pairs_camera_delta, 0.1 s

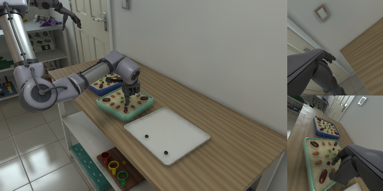R -72 21 1002, -1 86 51, 0 -51 86, 10, tips 15 29 124, 22 64 126, 5 43 75, -11 40 66, -27 38 59. L -489 -461 1479, -1 86 51, -80 30 -52, 96, tips 15 12 123, 26 -105 124, 5 -106 125, -16 -106 122, -40 -102 103. Base. Camera 613, 1 -86 -51

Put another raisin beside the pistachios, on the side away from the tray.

R: position x=+10 y=+10 z=-17 rotation rx=-0.1 ry=+8.6 rz=+4.7 thumb thumb_x=+0 thumb_y=+0 thumb_z=+0 index index_x=+0 index_y=+0 index_z=+0 middle middle_x=+0 middle_y=+0 middle_z=+0 ring ring_x=+0 ring_y=+0 ring_z=+0 little little_x=+0 little_y=+0 little_z=+0 | L: position x=+0 y=+0 z=+0 rotation rx=+0.0 ry=+0.0 rz=+0.0 | base forward=+0 left=+0 turn_left=+0.0
